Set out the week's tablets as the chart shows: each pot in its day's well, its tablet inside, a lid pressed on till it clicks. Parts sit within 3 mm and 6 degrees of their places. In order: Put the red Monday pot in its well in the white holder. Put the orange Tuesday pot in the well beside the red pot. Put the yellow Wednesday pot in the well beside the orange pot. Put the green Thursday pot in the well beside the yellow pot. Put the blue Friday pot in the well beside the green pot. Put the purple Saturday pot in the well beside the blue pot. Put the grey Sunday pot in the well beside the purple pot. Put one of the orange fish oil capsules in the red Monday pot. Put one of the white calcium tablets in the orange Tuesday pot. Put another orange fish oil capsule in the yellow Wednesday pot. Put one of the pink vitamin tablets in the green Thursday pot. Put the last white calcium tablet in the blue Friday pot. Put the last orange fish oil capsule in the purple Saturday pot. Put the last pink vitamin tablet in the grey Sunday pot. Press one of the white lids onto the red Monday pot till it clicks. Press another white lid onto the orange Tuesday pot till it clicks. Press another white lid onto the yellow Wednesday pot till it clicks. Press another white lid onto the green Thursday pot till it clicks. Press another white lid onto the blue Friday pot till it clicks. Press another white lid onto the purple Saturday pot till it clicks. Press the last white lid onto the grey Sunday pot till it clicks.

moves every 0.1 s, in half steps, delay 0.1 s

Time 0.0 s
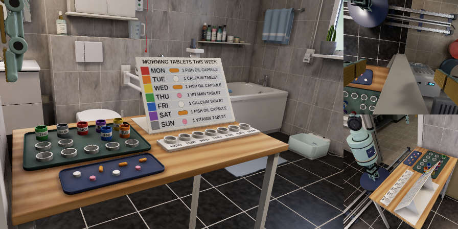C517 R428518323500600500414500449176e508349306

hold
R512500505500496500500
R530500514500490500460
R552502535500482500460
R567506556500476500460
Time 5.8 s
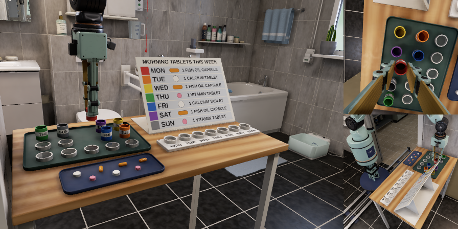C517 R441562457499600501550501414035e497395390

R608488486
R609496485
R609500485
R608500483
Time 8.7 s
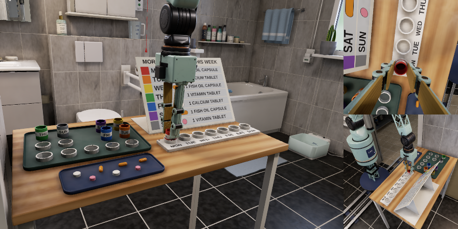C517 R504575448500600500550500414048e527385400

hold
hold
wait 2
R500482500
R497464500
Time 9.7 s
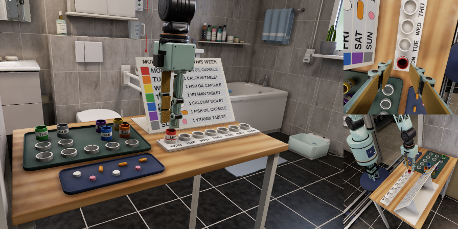C517 R500562449500600500550500413050e528378392

R399506526
R400508523
R403510523
R407516522
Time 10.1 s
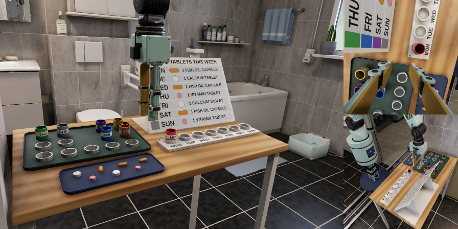C517 R480562454501600499550499413050e515385393

R422520518
R441524513
R465526508
R487524503
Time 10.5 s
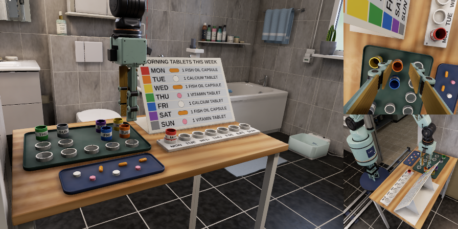C517 R465566457502600499550498413050e507392395

R498514501
hold
hold
hold
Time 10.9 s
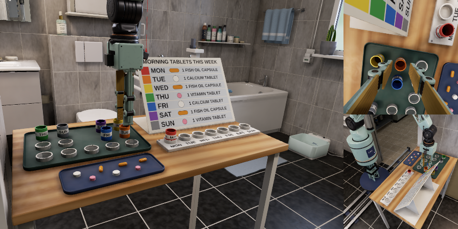C517 R464569457501600500550499414050e507393396

R498514501
R498528501
R500534500
R500528500
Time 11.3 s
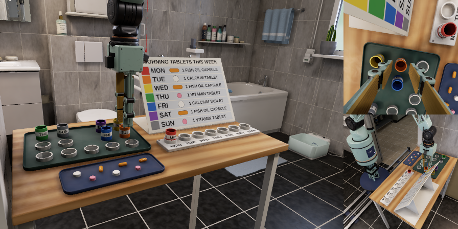C517 R464573457500600499550499414050e506396398

R500520500
R500514500
R500508500
hold
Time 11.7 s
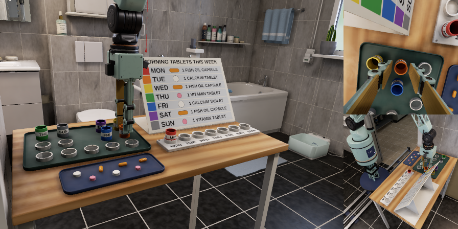C517 R464577457500600500550500414050e505398399

hold
R502500499501500502476
hold
R500500500
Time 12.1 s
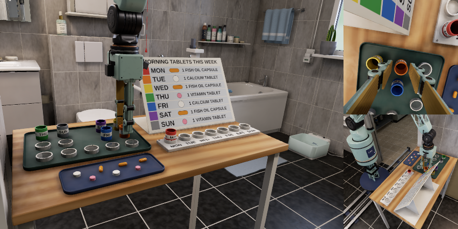C517 R464577457500600500550500413048e505398399

hold
hold
hold
R500496500
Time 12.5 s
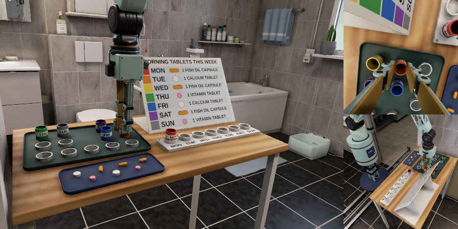C517 R464577457500600500550500413034e505398399

R500482500
R504462499
R519440498
R540428498499500498500
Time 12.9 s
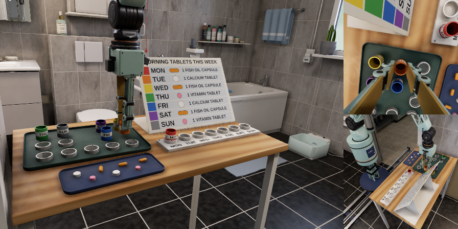C517 R466570457499600501550501414034e508392396

R568440498
R590462496
R601482497
R606490496
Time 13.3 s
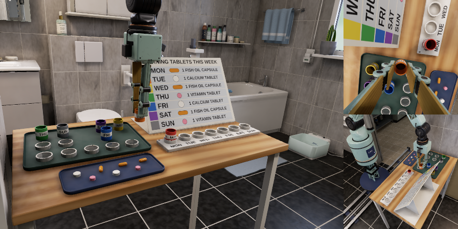C517 R483560457499600501550501414034e520382393

R607498495
R607504495
R603512496
R597520495
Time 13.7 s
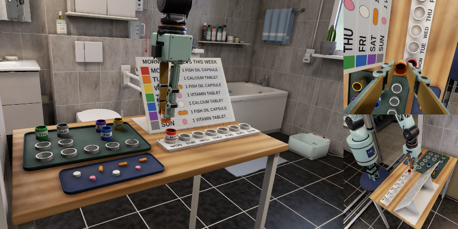C517 R505561456498600500550501414034e533378395

R576532497
R550540498
R523540499
R507530499
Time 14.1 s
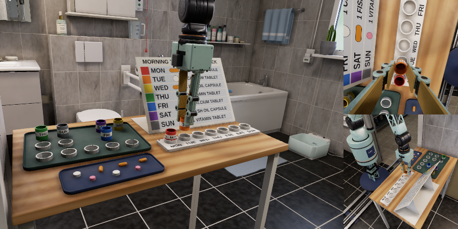C517 R517568455499600499550500413034e538381401

R500514500
hold
hold
hold
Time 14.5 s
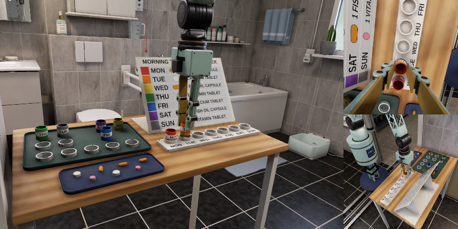C517 R517570455500600500550500414034e537382402

R500508500
R499516498
R500522500
R500520500
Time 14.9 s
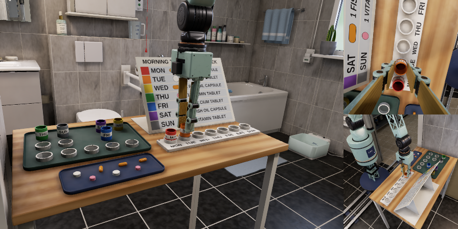C517 R517573455500600500550500414034e537384403

R500512500
R500508500
hold
hold
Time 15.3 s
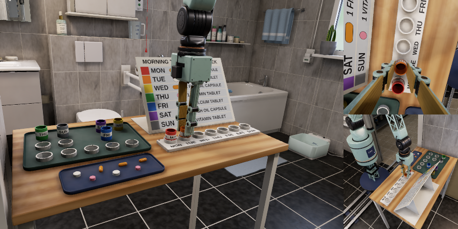C517 R517575455500600500550500414034e536385404

hold
R500500500500500500516
hold
hold
hold
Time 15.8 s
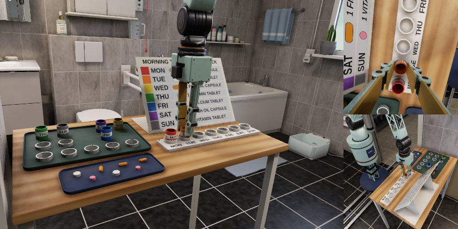C517 R517575455500600500550500414050e536385404

hold
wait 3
R500480500
R493460498
R462450492
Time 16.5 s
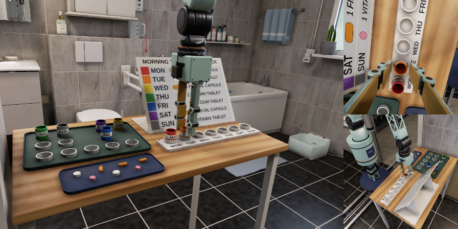C517 R517572455500600500550500414050e537383402

R425460487
R399476487
R388488493
R384498507
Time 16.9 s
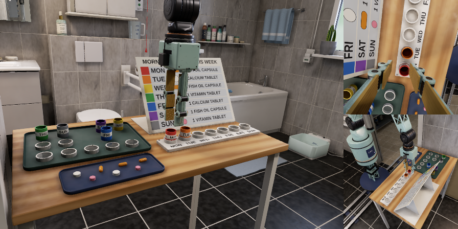C517 R501565453500600500550500413050e526381395

R386502519
R390502531
R393504544
R401504556
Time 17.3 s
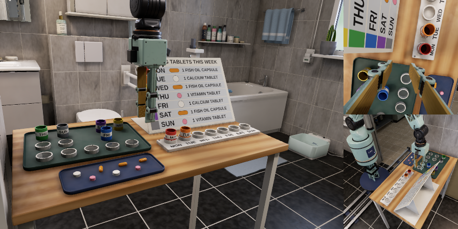C517 R477565457502600499550499413050e513389396

R409506562
R424510562
R442514555
R464518538
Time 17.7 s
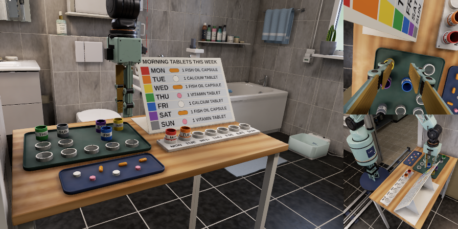C517 R459566470502600499550498414050e505401401

R482518522
R495512509
hold
hold
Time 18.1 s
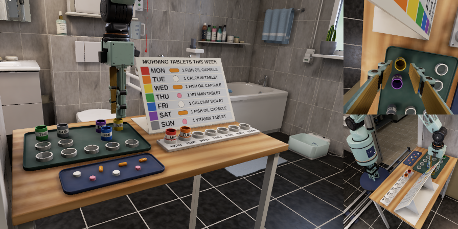C517 R455569474501600499550499414050e504404403

R500500500
R500504500
R500514500
R500528500
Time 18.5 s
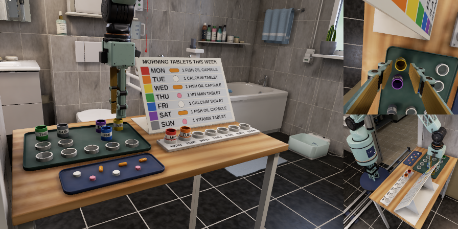C517 R455569474500600500550500414050e503404403

R500534500
R500528500
R500520500
R500514500
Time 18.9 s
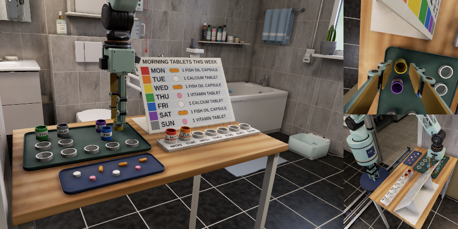C517 R455575474500600500550500414050e502407405

R500508500
hold
hold
R500500500500500500476
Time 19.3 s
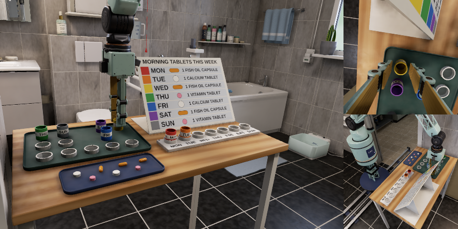C517 R455577474500600500550500414050e502408406

hold
hold
hold
hold
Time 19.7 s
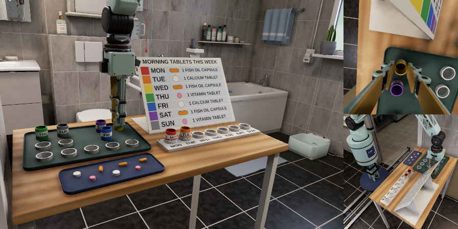C517 R455577474500600500550500414035e502408406

hold
R500490500
R500470500
R509448492
R525432477
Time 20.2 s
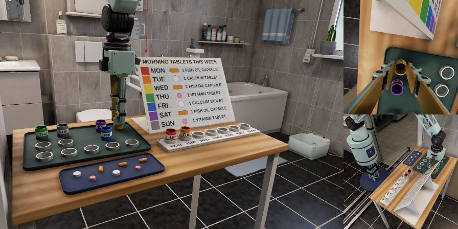C517 R455573474500600500550500414035e504404403

R548436463
R570452450
R587474449
R598486455
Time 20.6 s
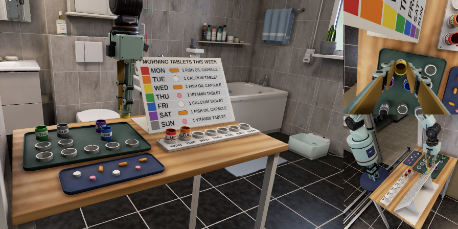C517 R467561465499600502550502414035e513389396

R604494466
R606500478
R608500486
R611500494
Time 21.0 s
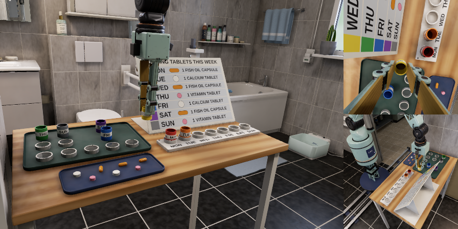C517 R489560459499600501550501414035e526381395

R611502502
R610502508
R608506512
R605512514
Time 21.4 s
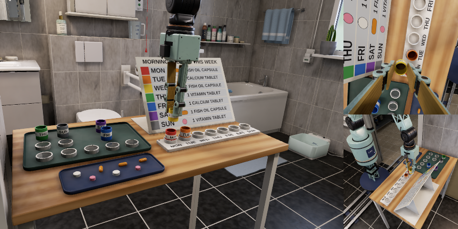C517 R512560459498600500550501414035e539378398

R589524517
R564540515
R536546509
R515538503
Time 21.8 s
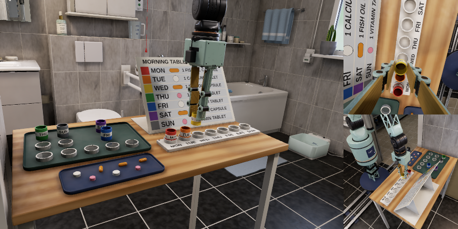C517 R528566462499600499550500413035e547381404

R504524502
R498512501
hold
hold
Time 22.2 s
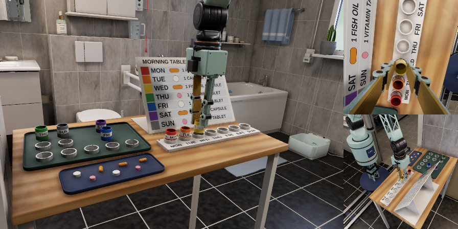C517 R529570462500600500550500414035e546383406

hold
R500508500
R500516500
R500522500
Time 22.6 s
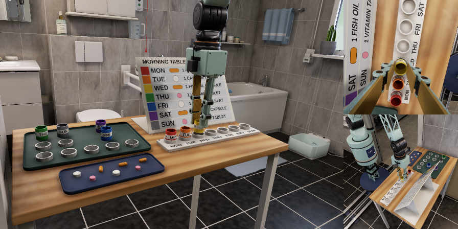C517 R529571462500600500550500414035e546384407

R500520500
R500514500
R500508500
R500502500
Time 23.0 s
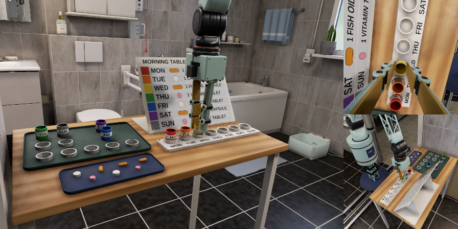C517 R529575462500600500550500414035e545386408

hold
hold
R500500500500500500515
hold
hold
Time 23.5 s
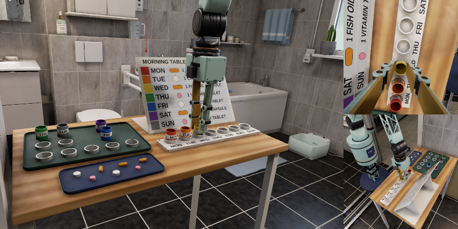C517 R529575462500600500550500414040e545387408

hold
hold
hold
R500482500
R494464499
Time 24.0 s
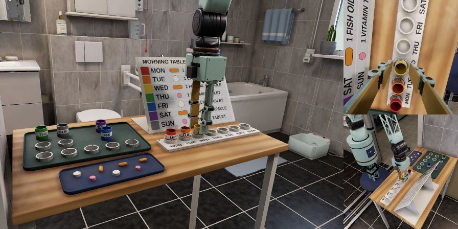C517 R529575462500600500550500414050e545386408

R466454494
R433460491
R409474487
R398486486
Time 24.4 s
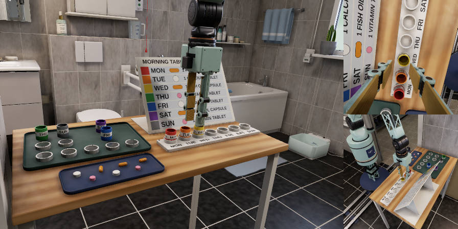C517 R520566461500600500550500413050e539381401

R392496485
R391498484
R394500484
R392502485
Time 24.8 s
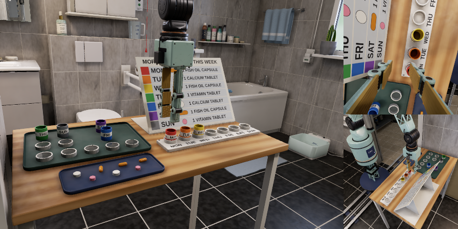C517 R497565458501600500550499413050e525383397

R392500485
R392500485
R394500484
R394502484
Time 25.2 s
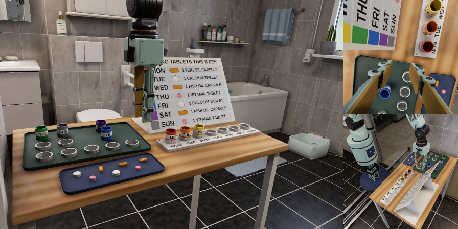C517 R475565455502600500550499413050e511387393

R394500484
R392500485
R394502484
R392502485
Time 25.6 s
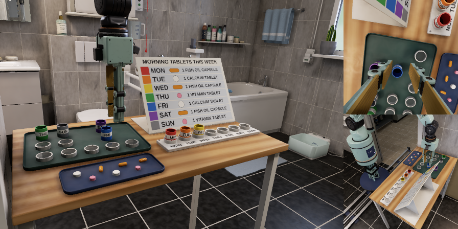C517 R452565451502600500550499413050e499393390

R392500485
R395500486
R395502486
R394504484
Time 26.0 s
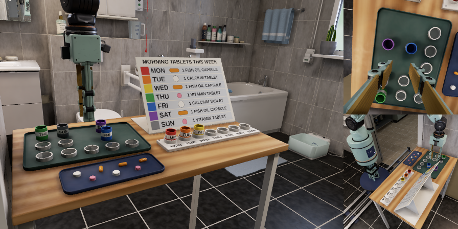C517 R429565448502600499550499413050e486400386

R393504487
R399506487
R413510489
R430514490
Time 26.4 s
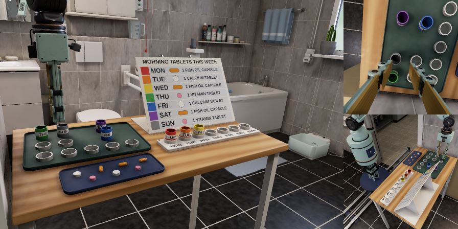C517 R407566445502600499550498413050e475410383

R455514493
R477516498
R493512501
hold
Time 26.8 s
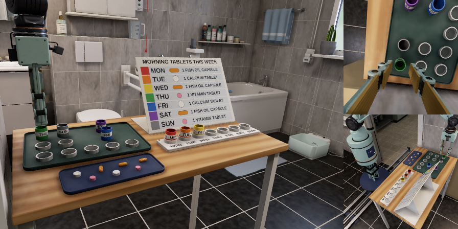C517 R399569444501600500550499413050e471414383

R500500500
hold
R500502500
R500514500
